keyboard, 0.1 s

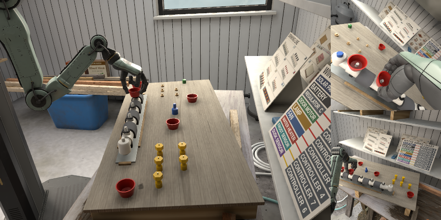R -173 431 1110, 0 100 0, 100 0 0, 46, tips 20 22 149, 31 87 150, 8 87 150, -13 52 68. Base. Camera 1264, -3 44 90, 100 7 0

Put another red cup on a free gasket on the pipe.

> x14
